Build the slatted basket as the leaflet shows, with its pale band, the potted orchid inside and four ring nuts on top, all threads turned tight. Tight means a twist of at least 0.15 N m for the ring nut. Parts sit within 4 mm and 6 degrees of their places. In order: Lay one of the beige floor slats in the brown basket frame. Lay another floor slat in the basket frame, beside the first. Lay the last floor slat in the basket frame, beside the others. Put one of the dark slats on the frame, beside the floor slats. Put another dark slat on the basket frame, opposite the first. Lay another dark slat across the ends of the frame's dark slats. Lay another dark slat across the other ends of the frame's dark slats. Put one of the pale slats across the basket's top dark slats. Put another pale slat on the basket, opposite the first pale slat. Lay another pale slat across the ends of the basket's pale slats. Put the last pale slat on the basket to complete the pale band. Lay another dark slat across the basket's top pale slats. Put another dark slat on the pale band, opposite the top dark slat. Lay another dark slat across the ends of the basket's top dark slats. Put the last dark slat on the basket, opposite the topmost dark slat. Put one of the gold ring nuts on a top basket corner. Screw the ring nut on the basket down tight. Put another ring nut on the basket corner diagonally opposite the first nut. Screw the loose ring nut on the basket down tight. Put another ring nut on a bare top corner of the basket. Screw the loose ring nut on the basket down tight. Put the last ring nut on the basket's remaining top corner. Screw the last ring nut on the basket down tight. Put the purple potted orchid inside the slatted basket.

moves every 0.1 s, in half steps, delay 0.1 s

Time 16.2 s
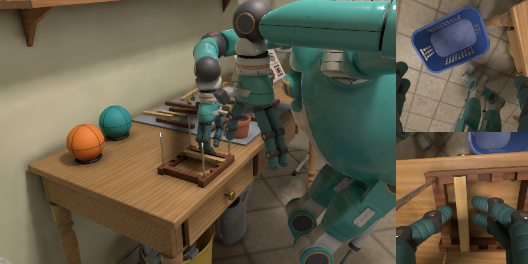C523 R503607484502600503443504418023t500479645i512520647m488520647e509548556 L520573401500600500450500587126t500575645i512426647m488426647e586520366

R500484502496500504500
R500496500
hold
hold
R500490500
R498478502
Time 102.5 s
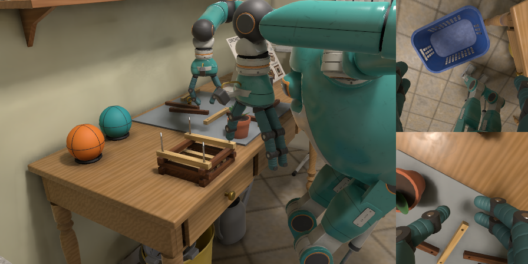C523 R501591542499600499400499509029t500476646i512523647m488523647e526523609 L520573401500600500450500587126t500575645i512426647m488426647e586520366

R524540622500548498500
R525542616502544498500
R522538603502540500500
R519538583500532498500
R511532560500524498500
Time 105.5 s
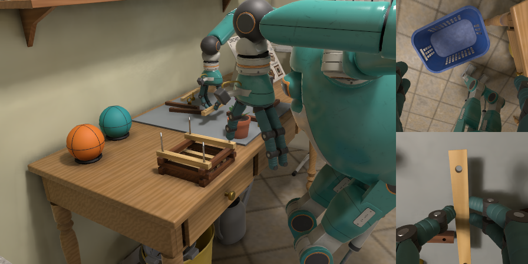C523 R506607573500600500417500556012t500485645i512514646m488514646e551528631 L520573401500600500450500587126t500575645i512426647m488426647e586520366

R451456398
R448458391
R448462389500498500500
R448460389e426490407
R448462389e435486402
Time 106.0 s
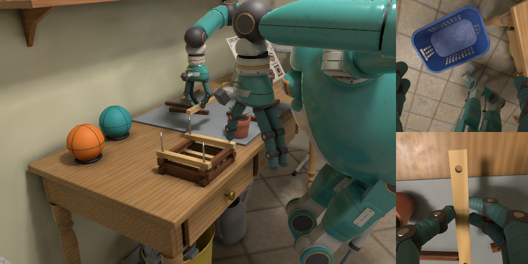C523 R493595544500600500417500555012t500485645i512514646m488514646e529526613 L520573401500600500450500587126t500575645i512426647m488426647e586519366

R448464389e442488395
R449466387500498502500e450492392
R451470388e459494387
R451474386e467496381
R456482392
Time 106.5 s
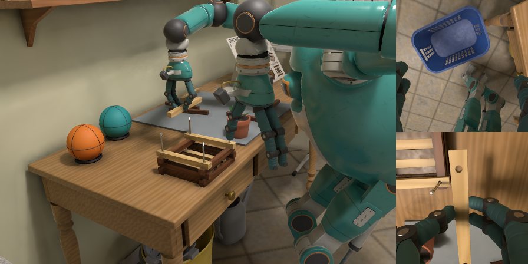C523 R479586514501600500416501555012t500485645i512514646m488514646e513524584 L520573401500600500450500587126t500575645i512426647m488426647e586520366

R463492401500502502500
R469498418
R477508437
R486514462
R494514483500500502500
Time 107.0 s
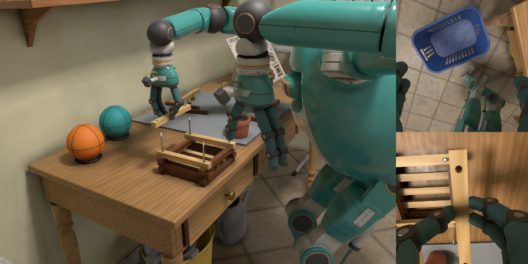C523 R471585491501600500417501555012t500485645i512514646m488514646e510526557 L520573401500600500450500587126t500575645i512426647m488426647e586520366

R496510496
hold
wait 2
R502500500
R506500497
R511500495
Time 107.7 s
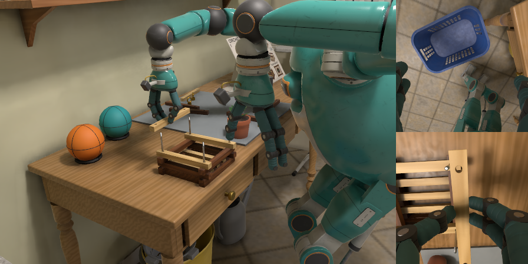C523 R471587490500600500417500555012t500485645i512514646m488514646e510527554 L520573401500600500450500587126t500575645i512426647m488426647e586520366

R511500493500500502500
R509500493
R509500495
R509502495500502500500
R506502497
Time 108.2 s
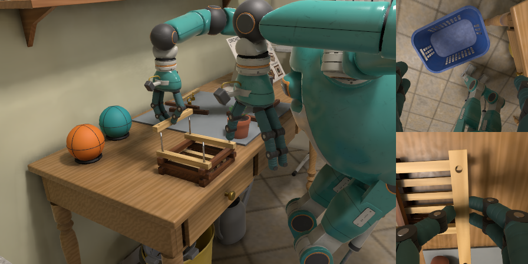C523 R473587489499600500417499555012t500485645i512514646m488514646e510527554 L520573401500600500450500587126t500575645i512426647m488426647e586520366

R504506498
R502510498e500498498
R500512500
R500510500
R500512500
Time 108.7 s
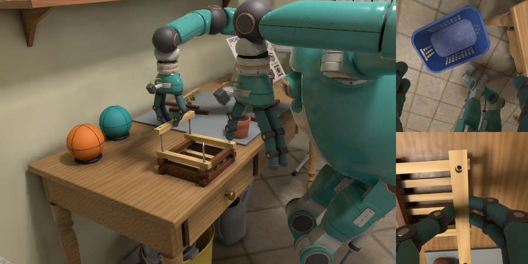C523 R474589488499600500417499556012t500485645i512514646m488514646e510527554 L520573401500600500450500587126t500575645i512426647m488426647e586520366

R500512500
R500512500
R500510500
R500506500
R500502500
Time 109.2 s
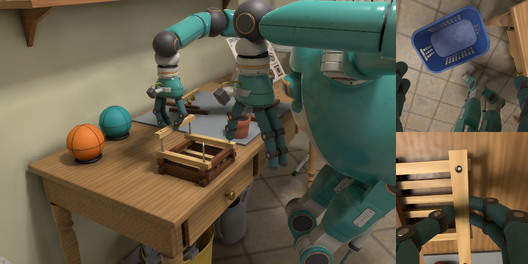C523 R474592488499600500417499556012t500485645i512514646m488514646e509529554 L520573401500600500450500587126t500575645i512426647m488426647e586520366

hold
hold
R500508500
R500518500
R500532500
R500542500
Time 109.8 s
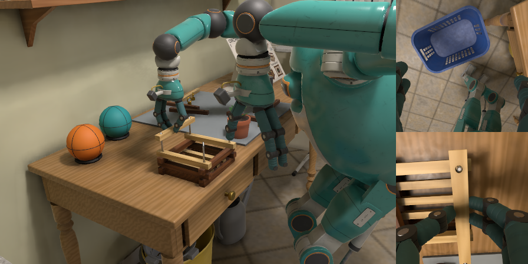C523 R474594488499600500417499556012t500485645i512514646m488514646e509530554 L520573401500600500450500587126t500575645i512426647m488426647e586520366

R500540500
R500530500t500517492i500486494m500487495
R500520500t500506498i500495499m500495499
R500510500t500499500i500501500m500501500
Rt500498500i500502500m500502500
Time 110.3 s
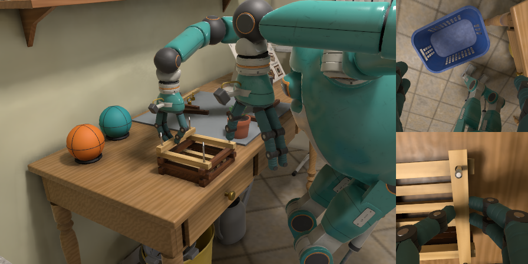C523 R474603488499600500417499556013t500485645i512514647m488515647e509535554 L520573401500600500450500587126t500575645i512426647m488426647e586520366

Rt500497500i500503500m500503500
Rt500496500i500504500m500504500
Rt500494500i500506500m500506500
Rt500496500
hold
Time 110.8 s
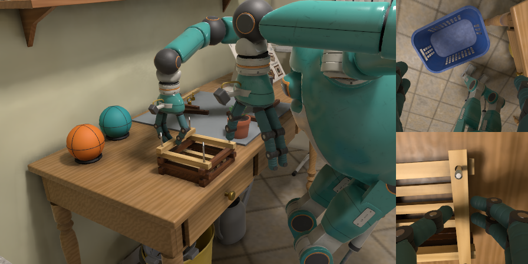C523 R474603488499600500417499556023t500479645i512519647m488520647e509535554 L520573401500600500450500587126t500575645i512426647m488426647e586520366

R500496500
R500488500
R499476506
R495462524e501470522
R492460549
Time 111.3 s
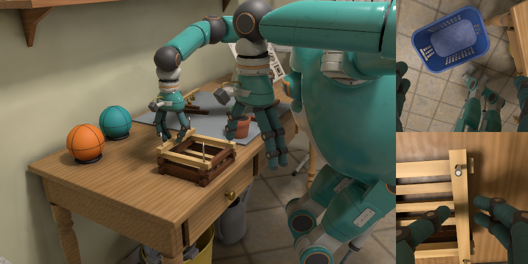C523 R474601489499600500417499556028t500477645i512522647m488523647e509534554 L520573401500600500450500587126t500575645i512426647m488426647e586520366

R489472581
R489488610500498498500
R490494626
R493498632e522492609
R497502634500498498500e532488608
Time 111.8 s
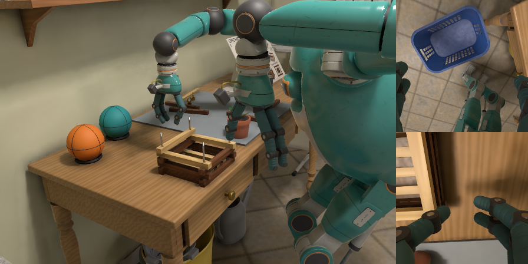C523 R471594512499600500417499555028t500477645i512522647m488523647e510529576 L520573401500600500450500587126t500575645i512426647m488426647e586520366

R503506635
R505508635500498498500
R507508636500496498500
R509508634
R511510632502496500500e558496577
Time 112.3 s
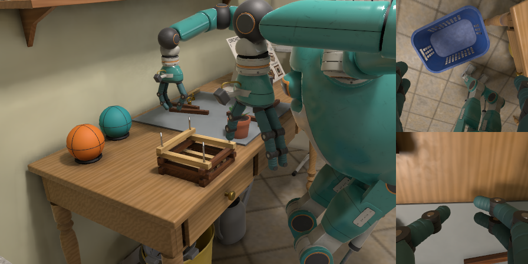C523 R472596549499600499416500554028t500477645i512522647m488523647e522528604 L520573401500600500450500587126t500575645i512426647m488426647e586520366

R511510634502496500500e560492569
R511508634500496498500
R513510634500496498500
R513510634
R513510634502496500500
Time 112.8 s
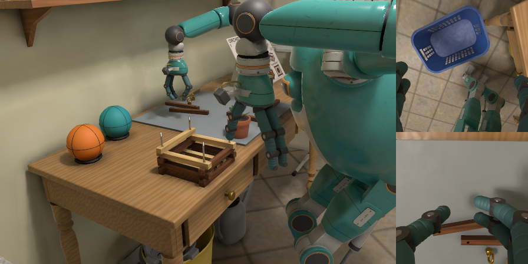C523 R475598585499600499414500550028t500477645i512522647m488523647e539528623 L520573401500600500450500587126t500575645i512426647m488426647e586520366

R513510634e546496534
R513510634500496498500
R511510634500496498500
R513510634502496500500
R511510630502496500500
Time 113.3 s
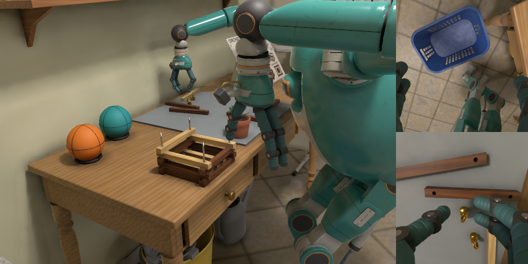C523 R478601622500600499412500548028t500477645i512522647m488523647e551529631 L520573401500600500450500587126t500575645i512426647m488426647e586520366

R512512624500496500500
R509514612500496500500e492514499
R508514591502496500500e491510495
R507516565
R506518539
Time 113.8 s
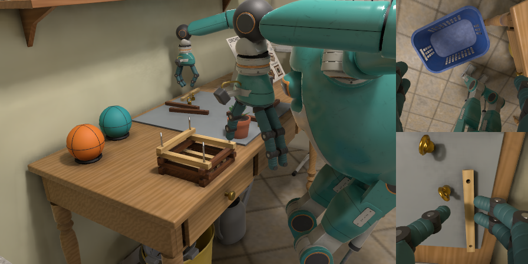C523 R481605653500600499410500545028t500477645i512522647m488523647e552533632 L520573401500600500450500587126t500575645i512426647m488426647e586520366

R502514518
hold
R500502500
hold
hold
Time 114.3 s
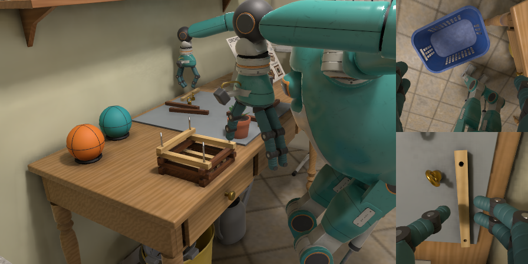C523 R482607658499600500410500544028t500477645i512522647m488523647e551535632 L520573401500600500450500587126t500575645i512426647m488426647e586520366

R496514498
R495528493
R497536494
R500538498
R500534500
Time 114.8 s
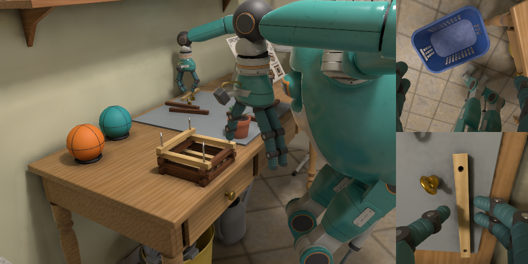C523 R481613657500600500410500544028t500477645i512522647m488523647e549537632 L520573401500600500450500587126t500575645i512426647m488426647e586520366

R500524500t500504500i500495500m500495500
R500514500t500505500i500494500m500494500
R500508500t500505500i500494500m500494500
Rt500505500i500494500m500494500
Rt500505500i500494500m500494500
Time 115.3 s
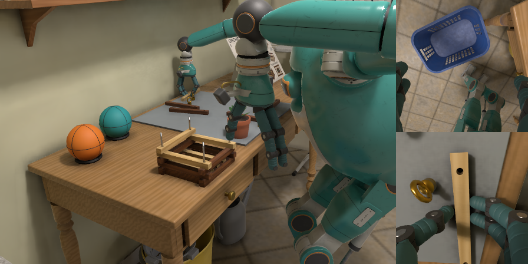C523 R481618657500600500410500544018t500482645i512517647m488517647e548540631 L520573401500600500450500587126t500575645i512426647m488426647e586520366

Rt500501500i500497500m500494500
Rt500508497i500493497m500493497
R500500500t500517492i500487494m500487494
R500492500t500524488i500482492m500483492
R500478498i500483492
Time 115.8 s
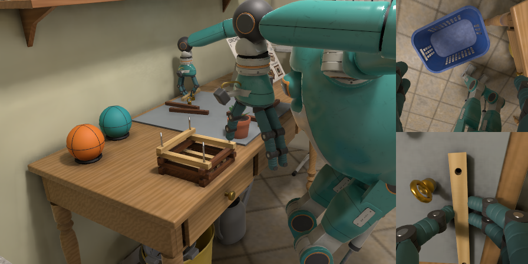C523 R481618657500600500410500544012t500484645i512513647m488513647e548540631 L520573401500600500450500587126t500575645i512426647m488426647e586520366

R499458492t500523489m500483492
R500444480i500482492m500482492
R504440450
R505438420500502498500
R506442396e525456507 Le500500500
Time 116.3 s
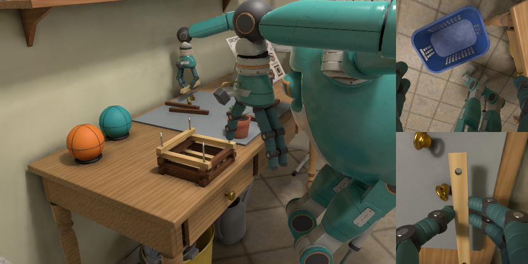C523 R482606650500600500410500544012t500484645i512513646m488513647e553534633 L520573401500600500450500587126t500575645i512426647m488426647e586520366

R508450382498502500500
R510460376498502500500
R511466372498504500500
R513472371
R513476371498502500500e481486488
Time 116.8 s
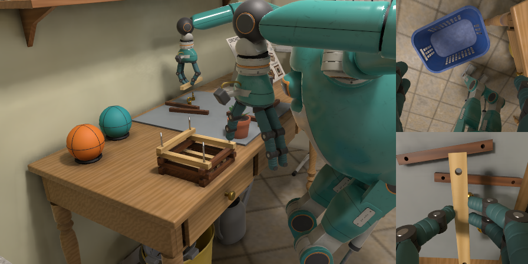C523 R484593617500600500412499547012t500484645i512513646m488513647e557526634 L520573401500600500450500587126t500575645i512426647m488426647e586520366

R511480368498504500500e466488480
R511482368e459490475
R513484369
R513482371498504500500
R513484371
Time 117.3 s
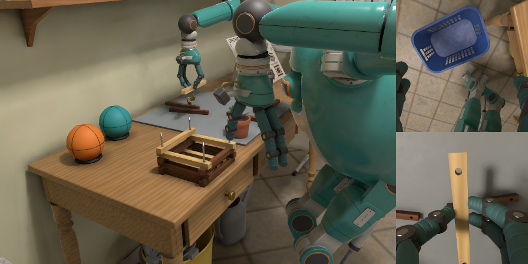C523 R488588582500600500412500548012t500484645i512513646m488513647e548523628 L520573401500600500450500587126t500575645i512426647m488426647e586520366

R511484368500504500500
R513486369e433490436
R513486371498504500500e434486428
R513486371e436490422
R513488371498502500500e438492412
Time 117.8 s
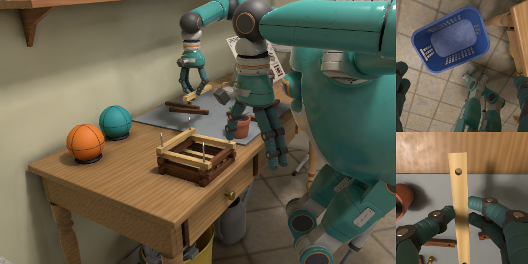C523 R491584547500600500414500552012t500484645i512513646m488513647e530521613 L520573401500600500450500587126t500575645i512426647m488426647e586520366

R515492371500502500500e443490403
R515492371500504500500
R513494369
R515498369498502500500
R515500369498502502500
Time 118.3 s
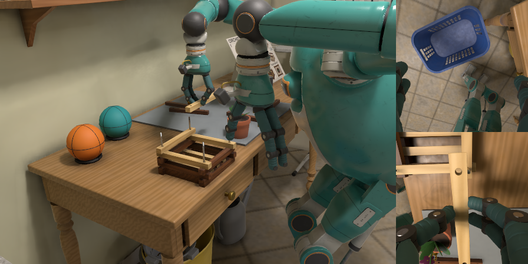C523 R495582511501600501415500553012t500484645i512513646m488513647e515519586 L520573401500600500450500587126t500575645i512426647m488426647e586520366

R517504371500502502500e484498379
R516506377500502502500e493500384
R513506387e502502394
R511510409498502500500
R508512430
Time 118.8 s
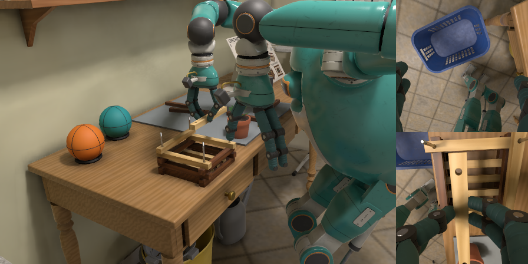C523 R499583478500600501417500555012t500484645i512513646m488513647e511520554 L520573401500600500450500587126t500575645i512426647m488426647e586520366

R507518457
R503514478
R501508492
hold
R500500500500500502500
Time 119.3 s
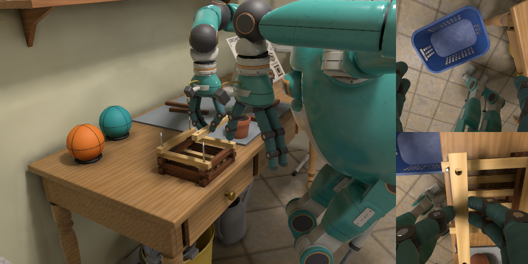C523 R500587470501600500417500556012t500484645i512513646m488513647e512523543 L520573401500600500450500587126t500575645i512426647m488426647e586519366

hold
hold
hold
R504500498
R509500495
R511500493502500500500
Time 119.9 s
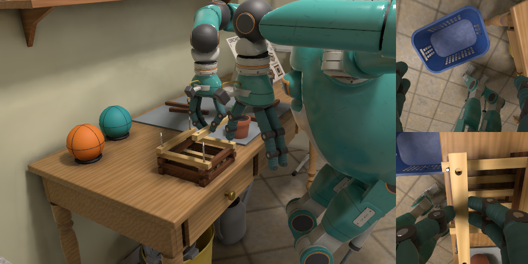C523 R501587470500600500417500556012t500484645i512513646m488513647e512523543 L520573401500600500450500587126t500575645i512426647m488426647e586519366

R511500493
R509500493502500498500
R507500495
R504502496502500500500
R502506498
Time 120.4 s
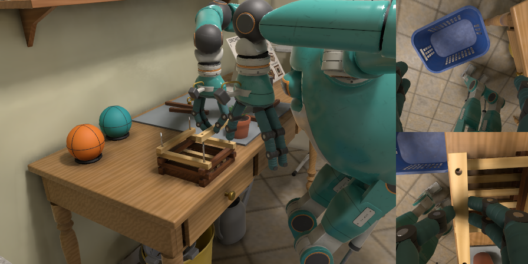C523 R503587468500600502417500556012t500484645i512513646m488513647e513523541 L520573401500600500450500587126t500575645i512426647m488426647e586519366

R502510498
R502512500
R500512500
R500510500
R500510500
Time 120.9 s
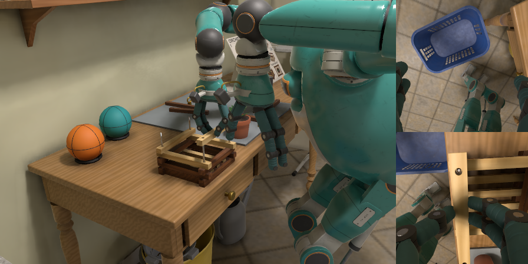C523 R503590468500600502417499556012t500484645i512513646m488513647e513524540 L520573401500600500450500587126t500575645i512426647m488426647e586519366

R500512500
R500512500
R500508500
hold
hold
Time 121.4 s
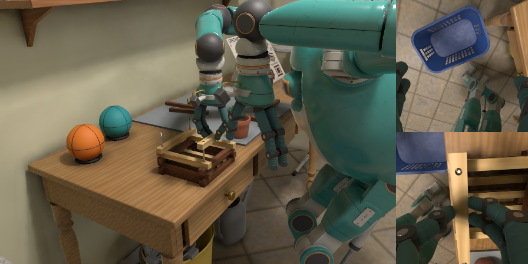C523 R503592468500600502417499556012t500484645i512513646m488513647e512525540 L520573401500600500450500587126t500575645i512426647m488426647e586519366

R500506500
R500516500
R500532500
R500542500e498518498
R500542500e498516498
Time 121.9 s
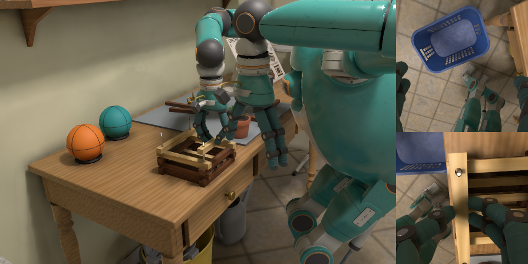C523 R503597468500600502417499556012t500484645i512513646m488513647e512528540 L520573401500600500450500587126t500575645i512426647m488426647e586519366

R500532500t500517492i500487495m500486494
R500518500t500506498i500496499m500495499
R500506500t500499500i500501500m500501500
Rt500498500i500502500m500502500
R500502500t500497500i500503500m500503500
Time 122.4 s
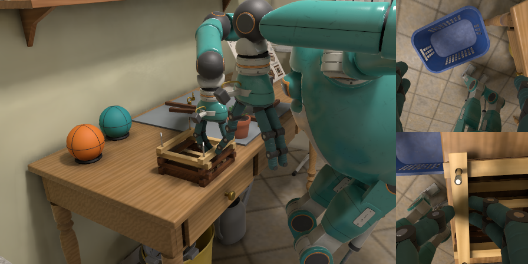C523 R503603468500600502417499556015t500482645i512515647m488515647e512531539 L520573401500600500450500587126t500575645i512426647m488426647e586520366

Rt500496500i500504500m500504500
Rt500494500i500506500m500507500
Rt500497500
Rt500498500
R500498500t500501500m500501499
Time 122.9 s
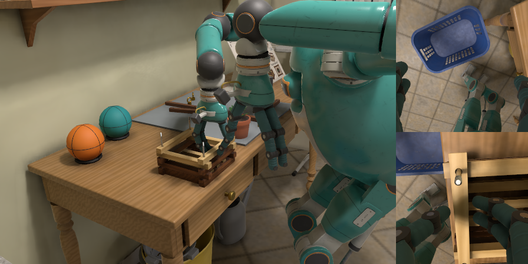C523 R503603468500600502417499556028t500477645i512521647m488522647e512531539 L520573401500600500450500587126t500575645i512426647m488426647e586520366

R500490500t500501500
R500478504500498500500t500501500
R500462514500494500500t500499500
R498454532500488500500t500499500
R496458566500476500500
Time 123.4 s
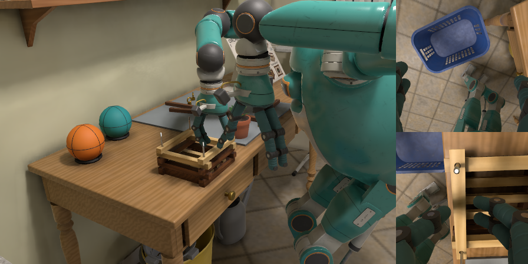C523 R503599469500600502416499554027t500477645i512522647m488522646e512528541 L520573401500600500450500587126t500575645i512426647m488426647e586520366

R495466596500464498500
R495474616500456498500e495482616
R494480626500450498500e504484623
R491486628500448498500e514490626
R491494630500450498500e524500628
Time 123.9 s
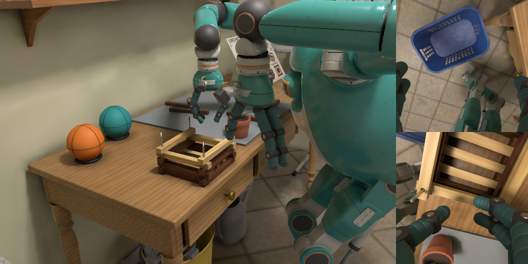C523 R502590498499600501402499518028t500477645i512522647m488522646e510523568 L520573401500600500450500587126t500575645i512426647m488426647e586520366

R487500629500450498500e532506621
R485508629500450498500e541510613
R483514627502450498500e548510606
R481518627502450498500
R479522626500450498500
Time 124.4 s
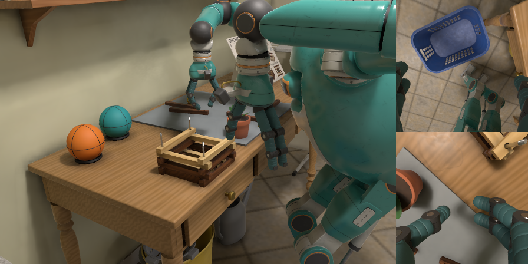C523 R498591533499600500404499471028t500477645i512522647m488522646e521524601 L520573401500600500450500587126t500575645i512426647m488426647e586520366

R477522626500450498500
R477524626500450498500
R477526626502448500500
R477526626502448500500e561502551
R478526624500450498500e557500543
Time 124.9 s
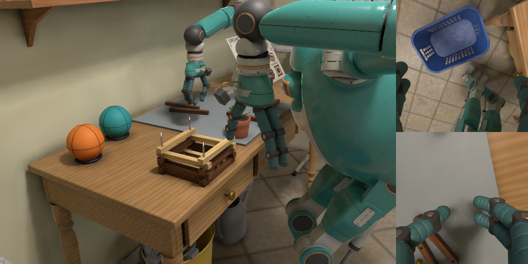C523 R492598567499600500428499431028t500477645i512522647m488522646e538528623 L520573401500600500450500587126t500575645i512426647m488426647e586520366

R479526616500454498500e545504531
R480526604502458500500e537506524
R484524583502466500500e526506515
R489522563500474500500
R494520538500484500500
